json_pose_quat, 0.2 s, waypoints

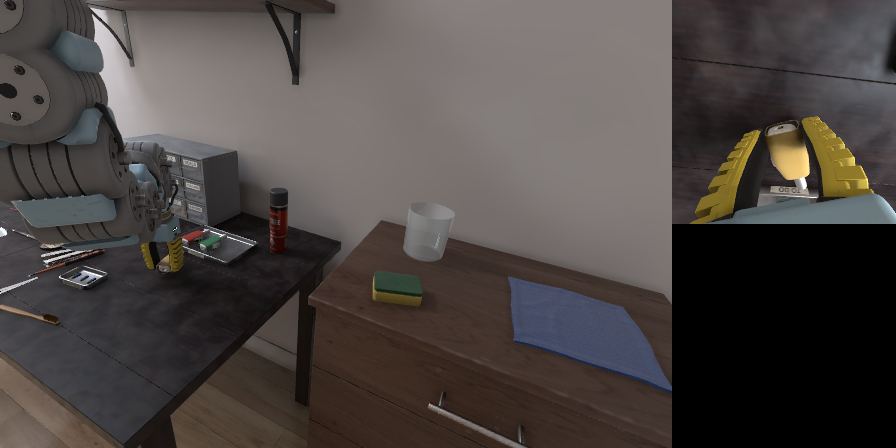R 39 358 36, 1 2 -100, -98 17 0, 37. Base. Camera 364 -373 514, 12 90 -42, 99 -10 8
{"arm": {"position": [0.039, 0.358, 0.036], "rotation": [0.008, -0.643, 0.766, 0.006], "gripper": 0.037}, "base": [0.000, 0.000, 0.000]}

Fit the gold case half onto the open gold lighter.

{"arm": {"position": [0.036, 0.356, 0.025], "rotation": [0.002, -0.648, 0.762, 0.000], "gripper": 0.031}}
